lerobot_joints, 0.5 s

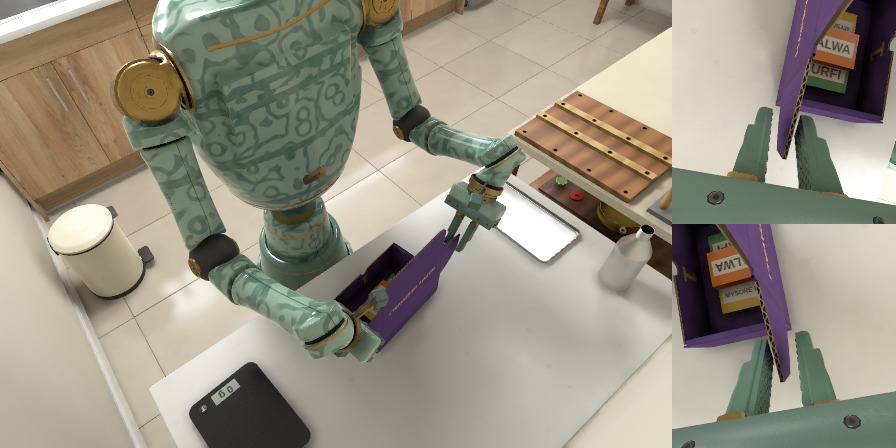R joints 32 8 -15 81 94 -131 -28, 468 -114 165, -12 49 -86, 99 16 -4, 20. L joints 16 10 -3 103 92 -134 -14, 421 167 166, 4 -50 -87, -99 -16 5, 20. Torso joints 417. Base. Camera 801 -361 1001, -54 33 -77, 59 80 -7
{"right_j1.pos": 32.1, "right_j2.pos": 8.1, "right_j3.pos": -15.1, "right_j4.pos": 81.4, "right_j5.pos": 94.1, "right_j6.pos": -131.3, "right_j7.pos": -28.1, "right_grip.pos": 18, "left_j1.pos": 16.3, "left_j2.pos": 9.7, "left_j3.pos": -3.2, "left_j4.pos": 102.7, "left_j5.pos": 91.9, "left_j6.pos": -134.3, "left_j7.pos": -13.5, "left_grip.pos": 18, "t1.pos": 417.2, "forward.pos": 0.0, "left.pos": 0.0, "turn_left.pos": 0.0}

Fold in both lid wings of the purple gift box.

{"right_j1.pos": 32.0, "right_j2.pos": 7.9, "right_j3.pos": -15.3, "right_j4.pos": 81.3, "right_j5.pos": 93.5, "right_j6.pos": -130.8, "right_j7.pos": -28.4, "right_grip.pos": 0, "left_j1.pos": 16.7, "left_j2.pos": 14.0, "left_j3.pos": -7.4, "left_j4.pos": 102.2, "left_j5.pos": 91.8, "left_j6.pos": -127.9, "left_j7.pos": -14.3, "left_grip.pos": 0, "t1.pos": 416.9, "forward.pos": 0.0, "left.pos": 0.0, "turn_left.pos": 0.0}
